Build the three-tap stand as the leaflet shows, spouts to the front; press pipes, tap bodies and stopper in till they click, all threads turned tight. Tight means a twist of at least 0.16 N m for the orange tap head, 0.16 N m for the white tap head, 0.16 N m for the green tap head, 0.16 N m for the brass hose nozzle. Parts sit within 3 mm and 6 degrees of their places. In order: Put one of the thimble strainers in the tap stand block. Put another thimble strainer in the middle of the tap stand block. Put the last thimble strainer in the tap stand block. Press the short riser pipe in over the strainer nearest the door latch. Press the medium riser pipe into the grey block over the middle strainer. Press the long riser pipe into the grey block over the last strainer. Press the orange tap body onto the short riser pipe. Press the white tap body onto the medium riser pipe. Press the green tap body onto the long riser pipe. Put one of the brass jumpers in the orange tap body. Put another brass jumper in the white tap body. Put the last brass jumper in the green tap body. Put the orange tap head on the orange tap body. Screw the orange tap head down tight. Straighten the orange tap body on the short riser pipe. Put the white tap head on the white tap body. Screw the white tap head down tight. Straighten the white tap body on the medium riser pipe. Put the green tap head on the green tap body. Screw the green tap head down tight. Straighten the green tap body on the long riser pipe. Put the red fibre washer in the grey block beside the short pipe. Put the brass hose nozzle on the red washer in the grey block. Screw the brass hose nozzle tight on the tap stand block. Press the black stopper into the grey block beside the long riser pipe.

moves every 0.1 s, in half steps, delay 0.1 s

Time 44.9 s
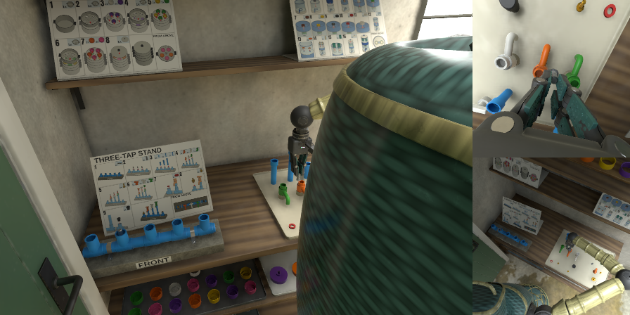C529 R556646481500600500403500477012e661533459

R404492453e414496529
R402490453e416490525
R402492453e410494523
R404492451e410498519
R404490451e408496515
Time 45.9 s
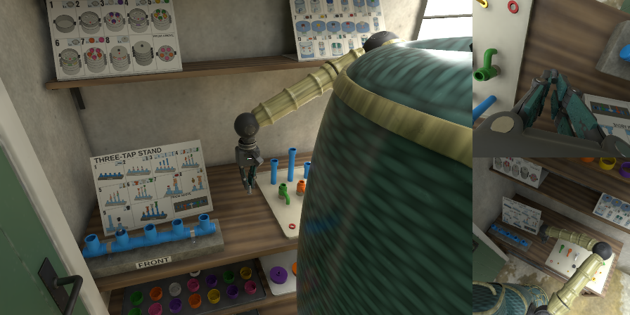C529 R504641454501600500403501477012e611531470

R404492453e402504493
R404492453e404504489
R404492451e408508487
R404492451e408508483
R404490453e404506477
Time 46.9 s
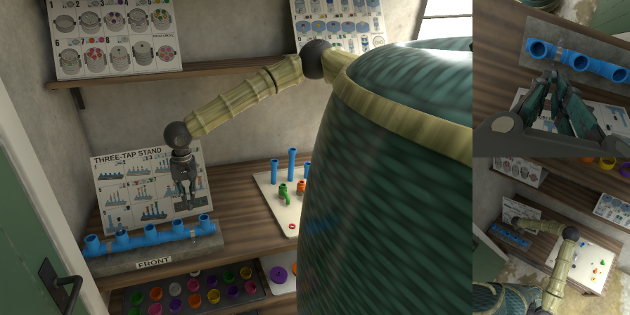C529 R451637428501600500403501477012e558534460

R406492455e416512457
R412496455e424514457
R422500461e428516457
R442508471e448518468
R462512482
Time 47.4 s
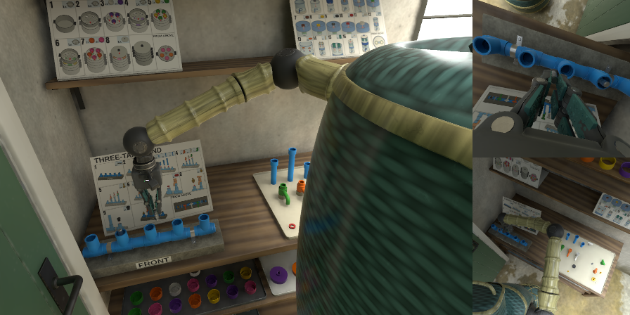C529 R427636416501600500403501477012e536538448

R482508492
hold
hold
hold
hold
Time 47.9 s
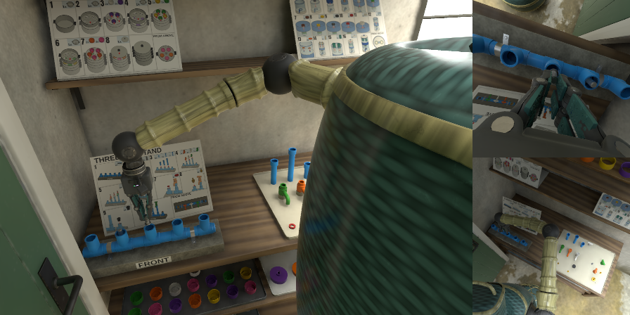C529 R422638413500600500403500477012e531540445

R500502500
R502502500
hold
hold
hold
R500512502498500500500
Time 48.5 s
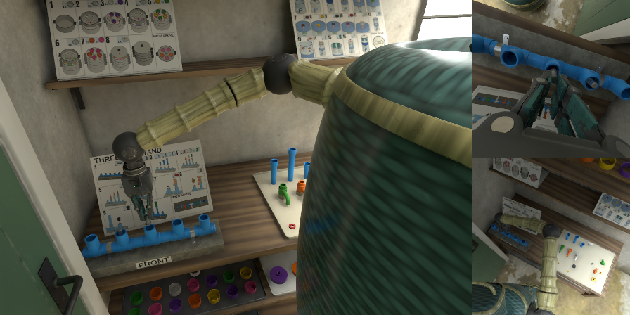C529 R422638413500600500403500477012e531540445

R500522504496500500500
R500526502496500500500
R500522500
R500520498e498518500
R500520498e498518500
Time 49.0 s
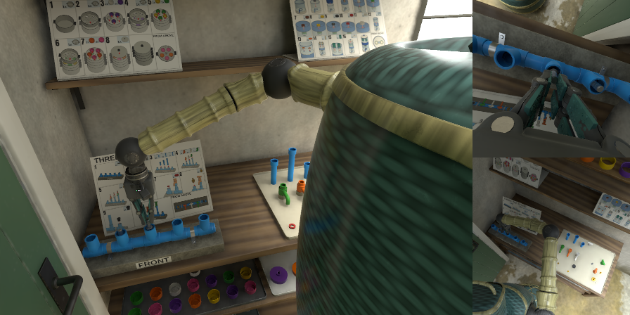C529 R422644414500600498403500477012e531543445

R500522500e500516500
R500518502
R502510500
R500502500
hold
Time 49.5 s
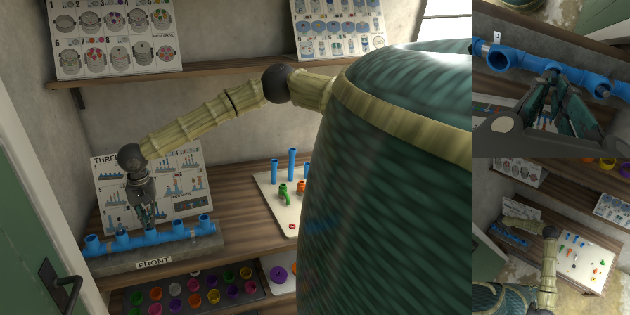C529 R422648414500600498403500477012e531547445

hold
R500500500500500500518
hold
hold
hold
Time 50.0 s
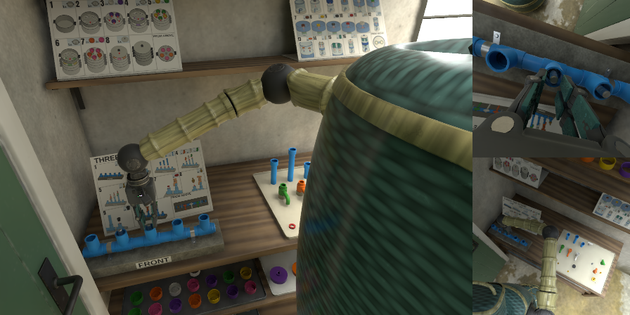C529 R422648414500600498403500477030e531547445

hold
hold
R500486500
R504472502
R522472508
R546480516e542482528
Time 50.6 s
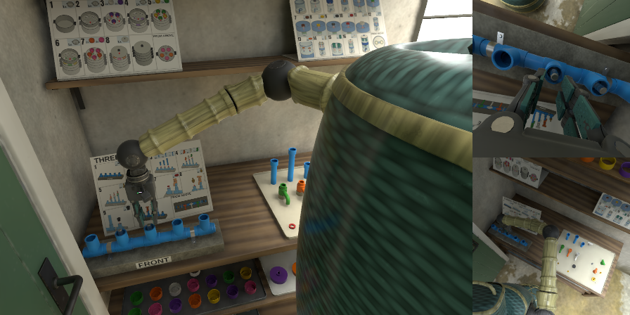C529 R423644414500600498403500477030e531545445

R572490529e562484541
R590500539500500498503e578486547
R600506541e586484547
R602508541e592482545
R600508543e592486541
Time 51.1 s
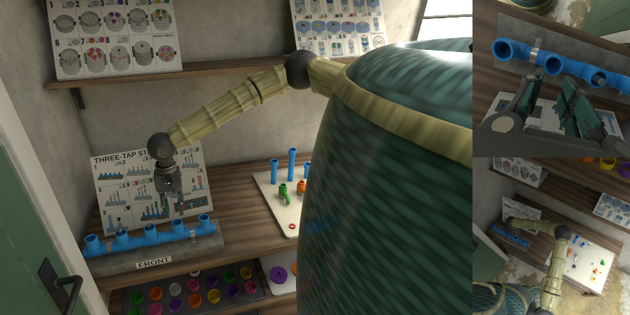C529 R447644425500600498403500477033e553539458

R600508543e592490537
R602510541e594488533
R600508541500500500500e596488529
R600508541e596492525
R602508541e598490521
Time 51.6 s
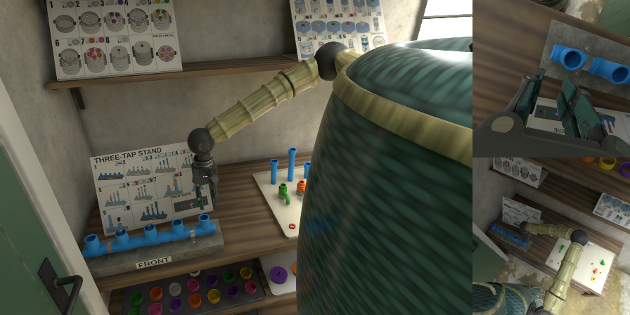C529 R475646436500600499403499477033e580536467

R600508541e592490515
R600508543e598494513
R600508541e598496509
R602510541e598494505
R600510541e598498501
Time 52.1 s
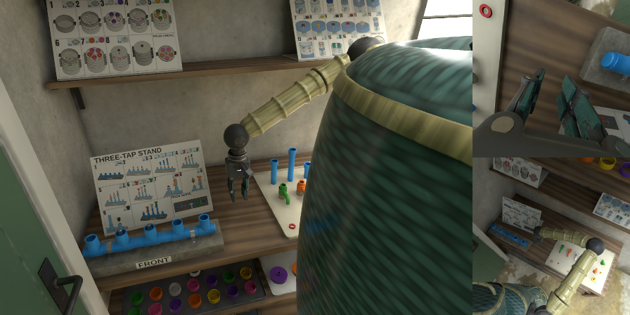C529 R502648448500600498403499477033e607534470

R600508541e596494495
R600508541e598496491
R600508543502500498500e598500489
R600508541e596500485
R600510541e598500479
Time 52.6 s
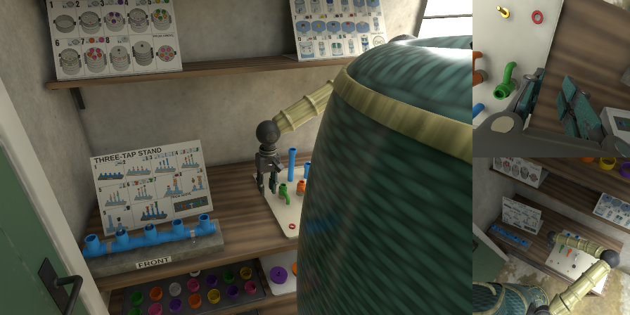C529 R527650458500600499403500477033e629533469

R600508541e596502475
R600506541e596502471
R600508541e592504469
R600510541e586506467
R598508543e586504463
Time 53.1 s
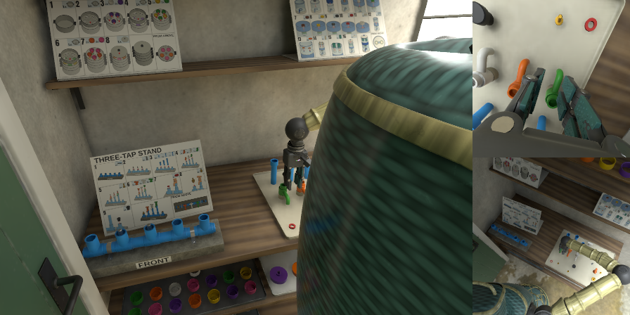C529 R557653471500600499403500477033e661535460

R600508541e584508459
R600508541e582508457
R600508541e574508457
R600508541502500500500e574510453
R598508541e568512453
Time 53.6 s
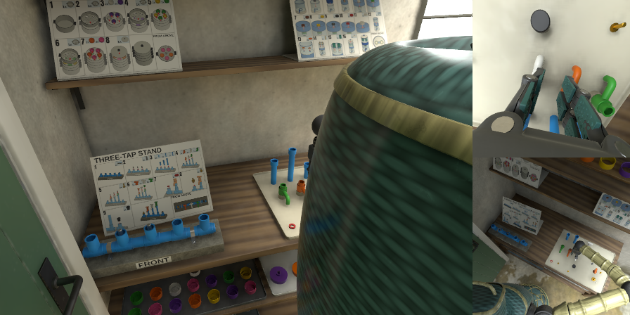C529 R582655482500600499403500477033e679537450

R598508541e564512453
R600508539e554514457
R600508541e554514455
R598508541e546514458
R590510537e540514462
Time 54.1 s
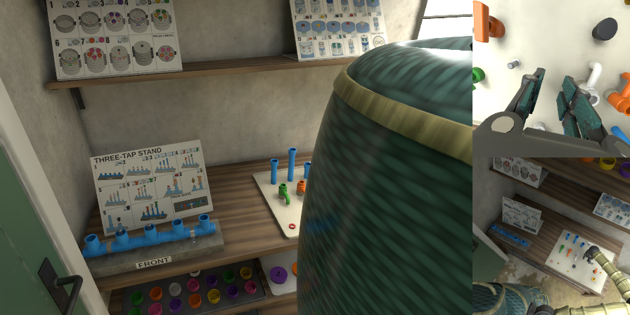C529 R612658494499600499403499477033e699541435

R580512533
R560518525
R538518514
R516512506
hold
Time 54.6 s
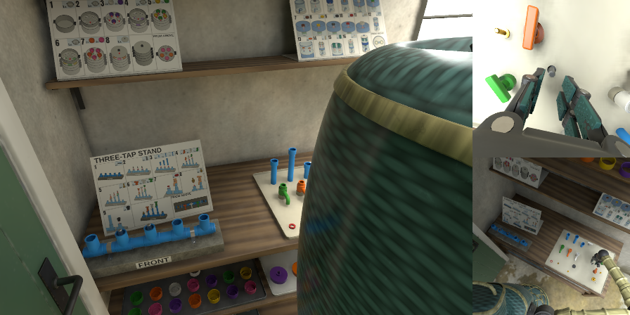C529 R627662500500600499403499477033e704543430

R498498500
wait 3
R498498498
R496498498
hold
hold
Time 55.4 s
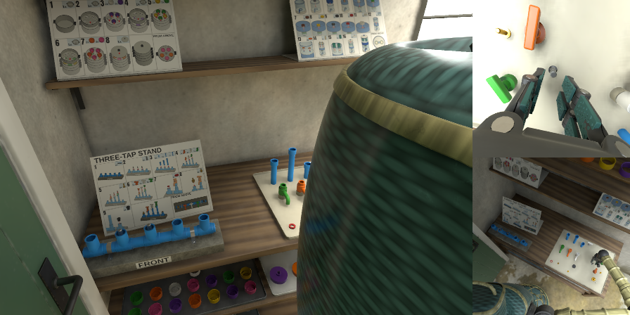C529 R626662500500600500403500477033e703543431

hold
R500514500
R500528500
R500532500
R500528498
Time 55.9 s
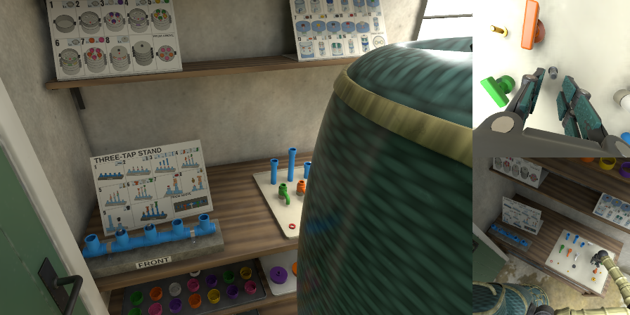C529 R626667501500600500403500477033e702544432

R500516498
hold
R498498500
R498498500500500500467
hold
hold
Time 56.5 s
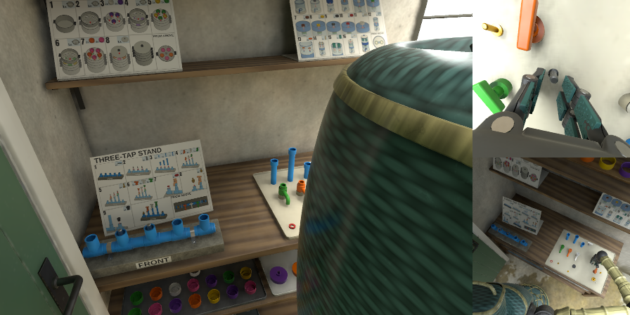C529 R626669500500600500403500477026e701544433

hold
hold
hold
R488480494
R472460488e510496490
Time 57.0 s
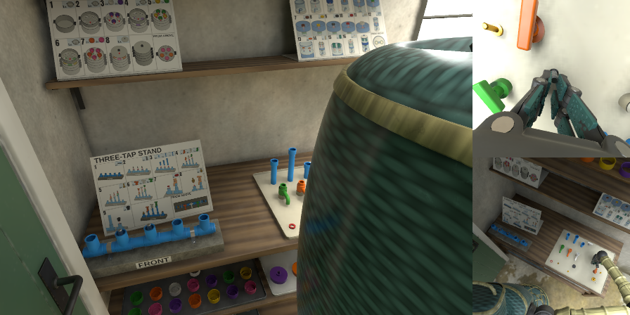C529 R626668500500600500403500477011e701544433

R448450476
R426452465
R412454463
R408458459
R406462457500500500500e464482532
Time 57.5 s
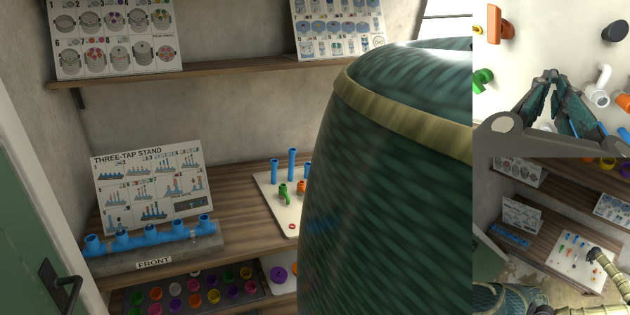C529 R609656493500600500403500477011e699541435

R406466457e460484534
R404472457e450482540
R404476459e444480541
R402480459e438480543
R402484457e428484545
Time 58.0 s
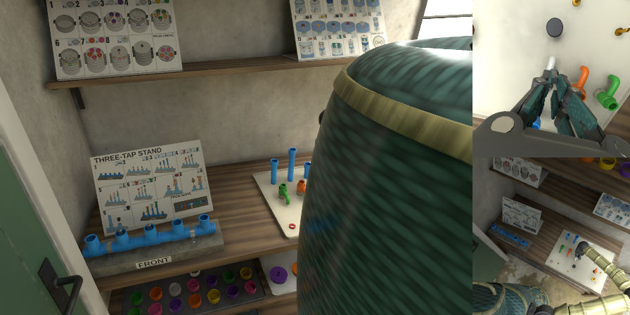C529 R581648480500600500403500477011e682534448

R402488457e424486545
R402490455e422488543
R400490455e420490541
R400490457e414490539
R402490457e414490535
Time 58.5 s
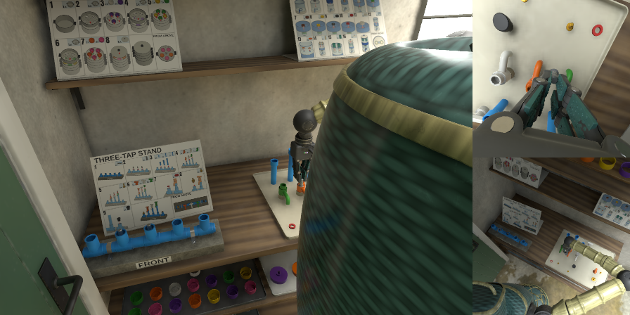C529 R556645469500600500403501477011e664531457

R402490457e410492533
R402490455e408492529
R402490457e404492525
R402490457e406500523
R402488457e406500519
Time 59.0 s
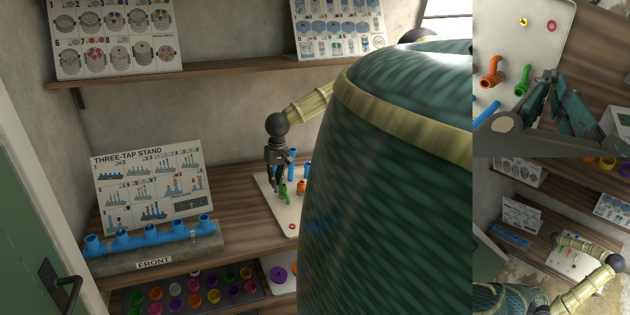C529 R530643457501600500403501477011e638528466

R402492457e398496513
R402492457e400498509
R402488457e402500505
R402488455e400502501
R402492457e400504497
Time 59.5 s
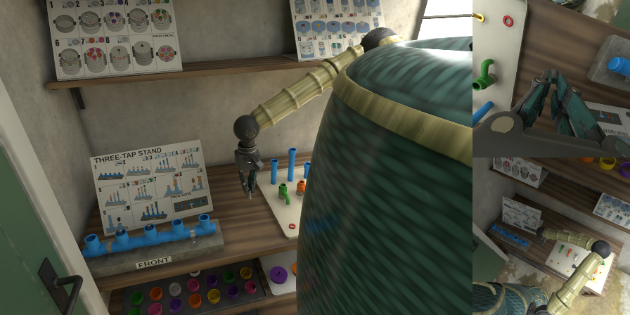C529 R501640444501600500403501477011e605528469

R402492457e402504493
R402490455e404504489
R402488457e404506485
R404490457e404506481
R402492457e408510479
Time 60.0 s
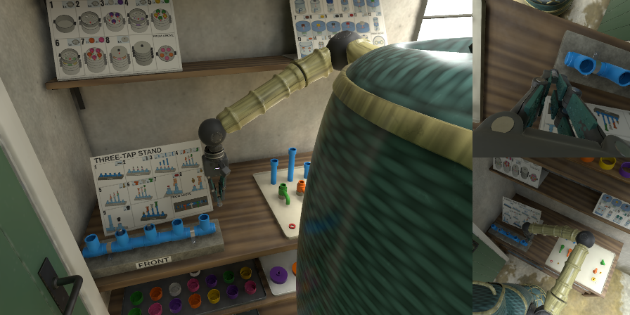C529 R476638434501600500403501477011e583529467

R402492457e408510475
R404492457e410510471
R410494459e416510469
R420498463e424512469
R440504473e446514477
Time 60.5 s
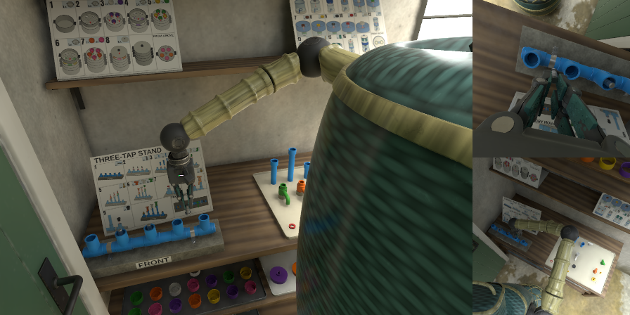C529 R449636421501600500403501477011e554532458

R462512484
R482510492
hold
hold
hold
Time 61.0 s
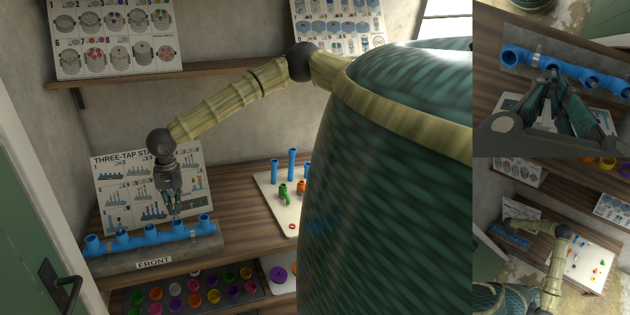C529 R444638419500600500403500477011e549534456

hold
hold
hold
R502500502
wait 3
R500512498
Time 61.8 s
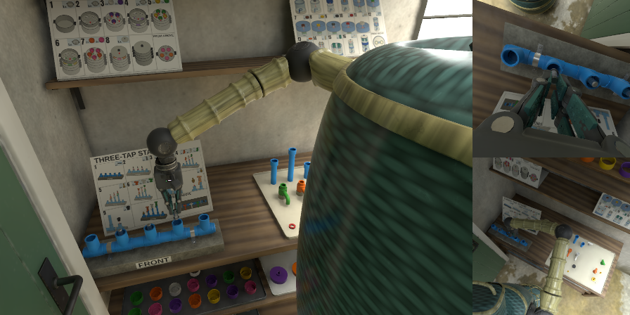C529 R444638419500600500403500477011e549534456

R500524496502500500500
R500526498
R500522500
R500520500e500518502
R500520500
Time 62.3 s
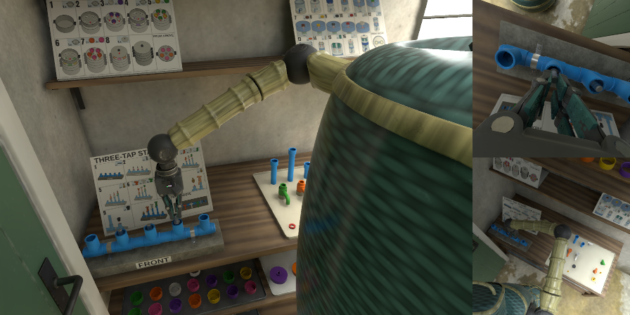C529 R444643419500600501403500477011e548536455

R502520500
R500518500
R500510498
hold
hold
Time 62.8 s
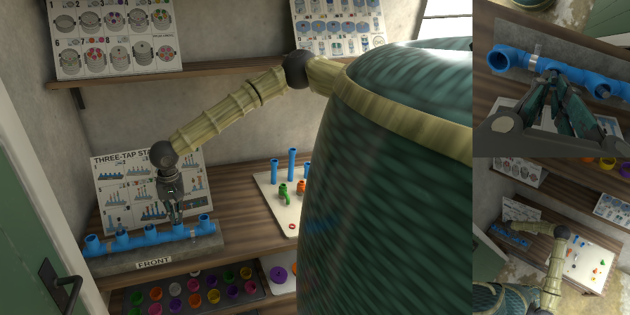C529 R444648419500600501403500477011e547539455

hold
R500500500500500500518
hold
hold
hold
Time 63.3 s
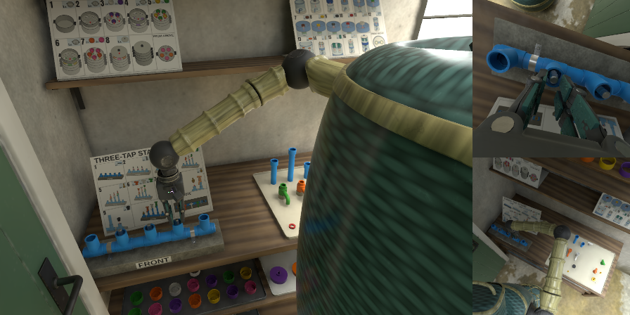C529 R444648419500600501403500477030e547539455

hold
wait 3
R500486500
R502474502
R516470512e524482510
R536474524e540486518
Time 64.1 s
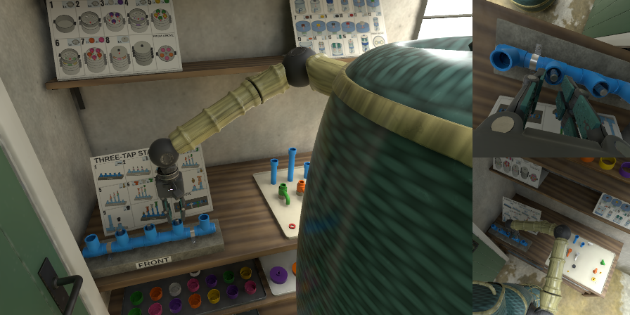C529 R444645419500600501403500477030e548537455

R560478543e562480527
R577482555500500500526e582480533
R585486561e590484533
R587490561e590488529
R587492561e592486525
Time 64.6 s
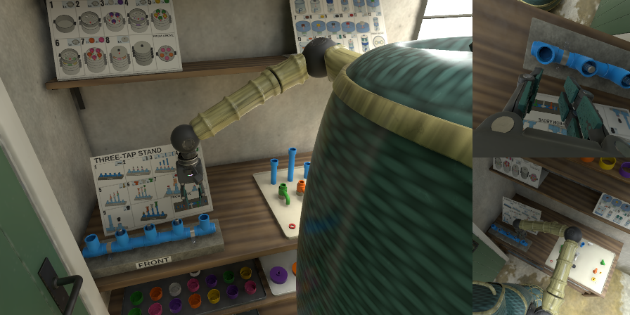C529 R461639431499600501403500477051e566532463

R585492561e592486521
R585490563e592486517
R587490563e592486513
R587490563e596492511
R587490561e594494507
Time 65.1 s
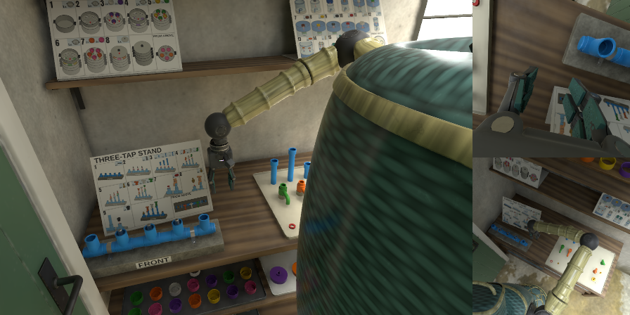C529 R484637448499600501403499477056e592528468

R587490561e594494503
R585490561e592494499
R585490563e588494495
R585492561498500498500e586492491
R587490561e586496489
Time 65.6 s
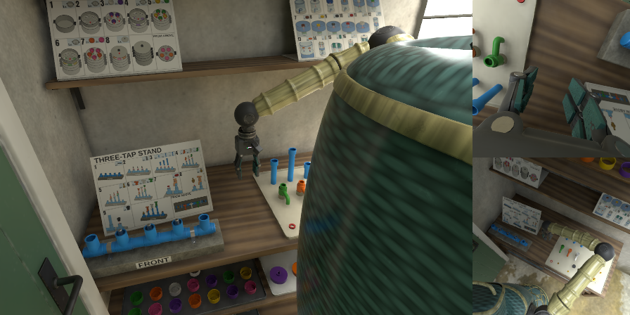C529 R508634465499600501403500477056e618527469

R585490561e586500487
R587490563e580502485
R587492563e580500481
R585490563e578500479
R585490561e572504479
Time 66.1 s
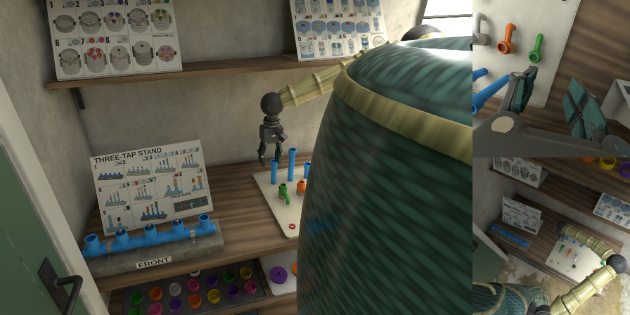C529 R532632483500600500403500477056e642527465

R585490561e570502477
R585494561e564506477
R587496563e560508477
R587496563e556508477
R585498561e552508476
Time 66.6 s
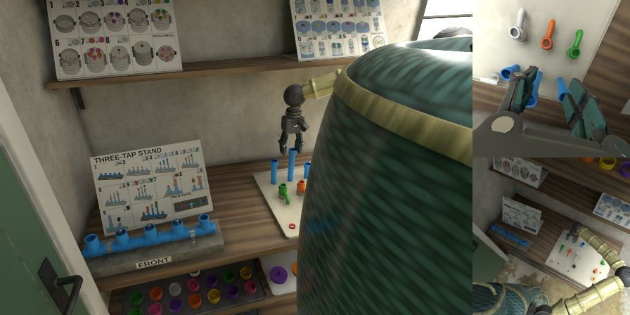C529 R558630502500600500403500477056e664529457

R583504559e542510480
R574526553e532520486
R560554543e518526494
R536576526e498532506
R514582512e490532510
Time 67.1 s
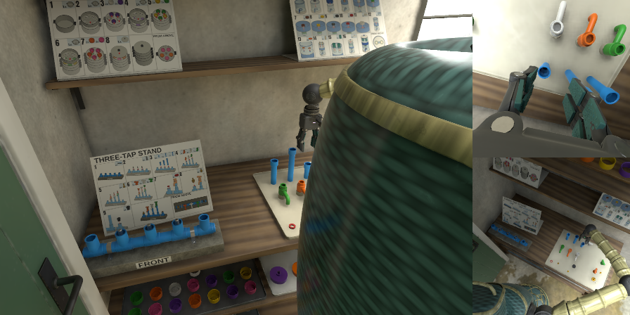C529 R577636515500600500403500477056e671533454

R502568502e488528510
R500548498
R500524498
hold
hold
